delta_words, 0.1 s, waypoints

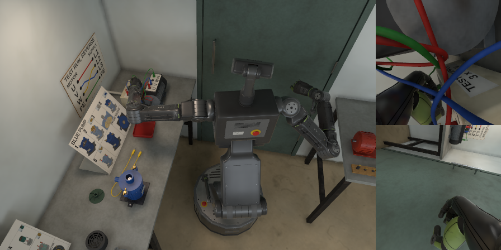R 650 1254 1236, 27 47 84, -95 0 31, 8, tips 17 31 106, 18 64 108, 7 43 74, -10 41 66, -22 39 59. L -423 1316 1344, -71 45 54, -60 0 -80, 0, tips 17 -37 105, 18 -59 107, 6 -43 67, -10 -41 60, -22 -40 53. Base. Camera 2220, -2 80 61, 100 3 0

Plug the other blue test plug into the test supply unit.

R right 0 tipaway 0 close 1t499500500i500500500m500500500r500500498l500500500 L down 3 tipnear 1 tipright 1 open 14t501511502i499493501m500499505r500500505l501502506 B500500500
